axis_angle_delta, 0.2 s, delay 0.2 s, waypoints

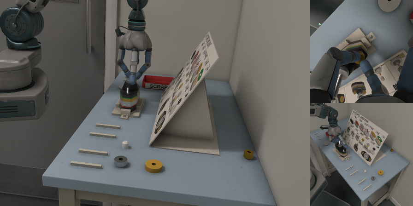R 471 31 104, 0 0 -100, 95 -30 1, 6, tips 0 -16 157, 124 0 138, 0 9 158, -124 0 138. Base. Camera 187 -1011 430, 31 88 -37, 95 -31 7

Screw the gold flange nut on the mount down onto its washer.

position: -0.3 -0.1 -0.4; rotation: 0.00 0.01 -1.00 50.7; gripper: 0.0; thumb: 0.0 1.0 -0.5; index: -1.1 0.0 0.9; middle: 0.0 -1.6 -0.9; ring: 1.1 0.0 0.9
base: 0.0 0.0 0.0
